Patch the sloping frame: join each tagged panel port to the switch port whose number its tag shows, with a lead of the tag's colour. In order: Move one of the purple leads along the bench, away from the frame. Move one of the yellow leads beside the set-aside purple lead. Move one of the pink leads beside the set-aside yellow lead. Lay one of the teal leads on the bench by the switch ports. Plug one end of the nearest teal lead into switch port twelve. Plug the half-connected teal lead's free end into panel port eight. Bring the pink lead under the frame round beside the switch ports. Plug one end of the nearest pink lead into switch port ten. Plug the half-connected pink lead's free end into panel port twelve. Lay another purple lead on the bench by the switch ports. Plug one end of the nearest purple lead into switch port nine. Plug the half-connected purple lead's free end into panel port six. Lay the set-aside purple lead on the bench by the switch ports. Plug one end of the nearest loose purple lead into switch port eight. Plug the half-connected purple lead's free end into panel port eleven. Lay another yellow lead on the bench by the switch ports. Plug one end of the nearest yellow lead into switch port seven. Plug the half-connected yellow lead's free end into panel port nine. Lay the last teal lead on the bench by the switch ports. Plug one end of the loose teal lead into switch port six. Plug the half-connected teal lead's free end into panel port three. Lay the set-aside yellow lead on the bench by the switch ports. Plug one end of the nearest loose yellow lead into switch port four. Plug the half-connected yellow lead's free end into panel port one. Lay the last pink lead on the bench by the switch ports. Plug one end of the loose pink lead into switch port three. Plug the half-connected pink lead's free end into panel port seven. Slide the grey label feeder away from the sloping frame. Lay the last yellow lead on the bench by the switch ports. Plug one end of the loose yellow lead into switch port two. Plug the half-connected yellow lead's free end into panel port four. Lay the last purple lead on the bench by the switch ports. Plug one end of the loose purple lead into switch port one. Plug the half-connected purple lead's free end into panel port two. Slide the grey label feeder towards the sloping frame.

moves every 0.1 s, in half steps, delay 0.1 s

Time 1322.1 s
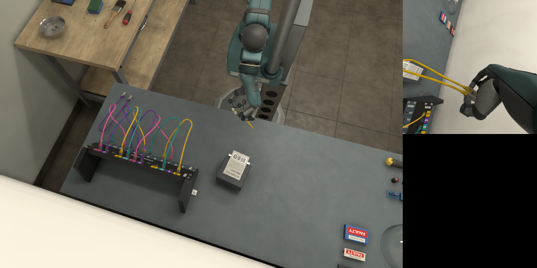C568 R519702347443576469550502413011t516528607i518564608m506545563e549649473

B505500500
B506500500
B507500500
B508500500
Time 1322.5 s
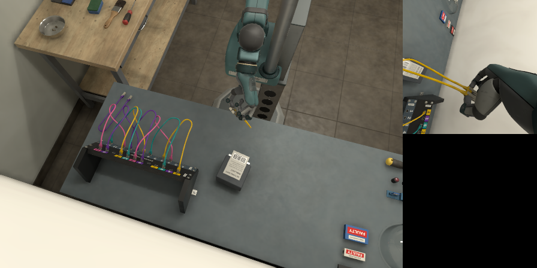C568 R517702348443576469550502413011t516528607i518564608m506545563e547649474

B509500500
B510500500
Rt500505498 B511500500
B511500500
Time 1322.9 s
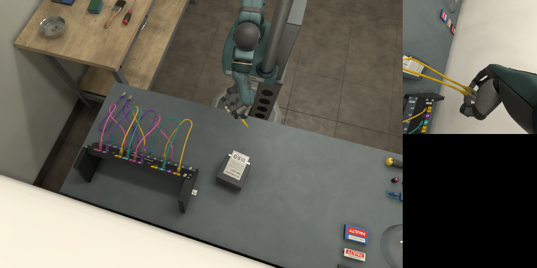C568 R513702349443576469550502413011t516528607i518564608m506545563e544649475

B511500500
B511500500
B511500500
B510500500
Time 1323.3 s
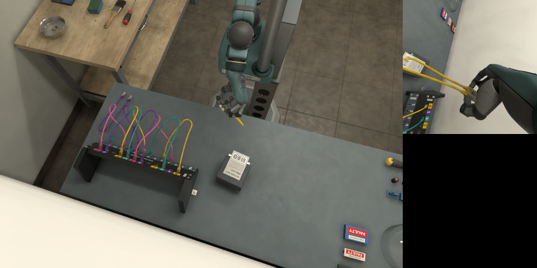C568 R509702350443576469550502413011t516528607i518564608m506545563e539649476

B510500500
B509500500
B509500500
Rt501505498 B508500500
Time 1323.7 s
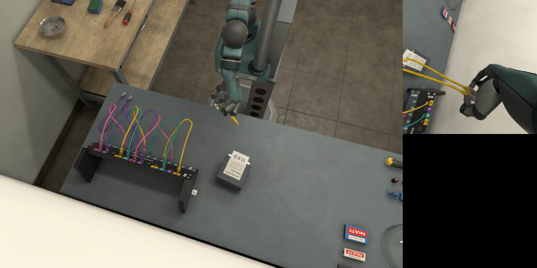C568 R506702351443576469550502413011t516528607i518564608m506545563e536649477

B507500500
B505500500
Ri501491496 B504500500
B503500500
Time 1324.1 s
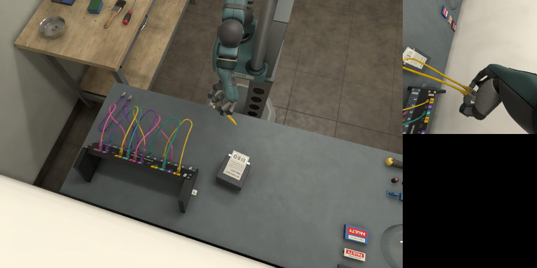C568 R503702352443576469550502413012t517528607i518564608m506545563e533649478

hold
Ri502492496
B501500500
B503500500
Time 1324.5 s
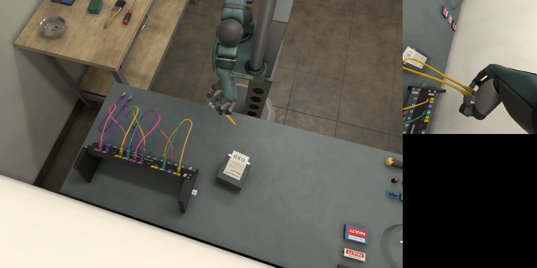C568 R502702352443576469550502413012t517528607i518564608m506545563e532649478

B504500500
B505500500
B506500500
B507500500
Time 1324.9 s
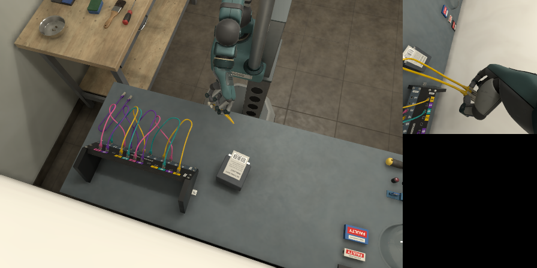C568 R500702353443576469550502413012t517528607i518564608m506545563e531649479

B508500500
B509500500
B510500500
B511500500
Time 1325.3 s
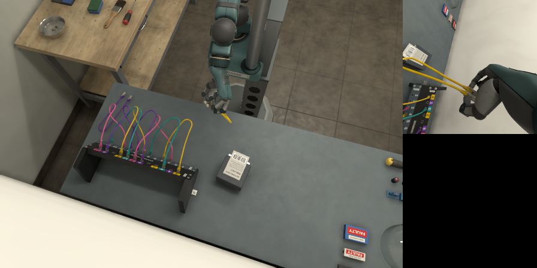C568 R497702354443576469550502413012t517528607i518564608m506545563e528649480

B511500500
B511500500
B511500500
B511500500
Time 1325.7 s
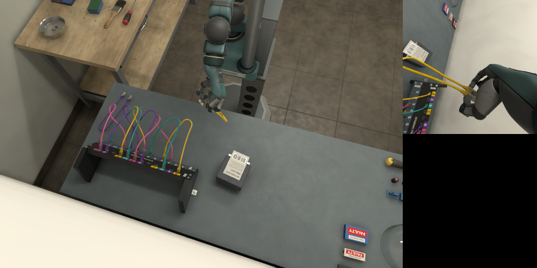C568 R493702355443576469550502413012t517528607i518564608m506545563e523649481

B511500500
B510500500
B509500500
B508500500
